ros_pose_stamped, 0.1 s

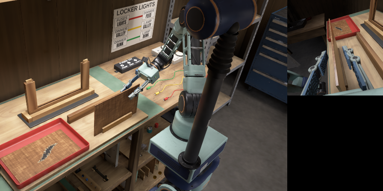R 382 8 181, 1 91 -41, 100 -1 0, 46. Base. Camera -397 898 1026, 49 -64 -58, -73 -67 12
pose: {position: {x: 0.3822, y: 0.0082, z: 0.1813}, orientation: {x: -0.596, y: -0.592, z: -0.386, w: 0.381}}
gripper: {position: 0.0455}
base: {forward: 0.0000, left: 0.0000, turn_left: 0.000}

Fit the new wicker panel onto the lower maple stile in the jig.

pose: {position: {x: 0.3819, y: 0.0080, z: 0.1812}, orientation: {x: -0.598, y: -0.594, z: -0.383, w: 0.378}}
gripper: {position: 0.0056}
base: {forward: -0.0001, left: 0.0002, turn_left: 0.000}
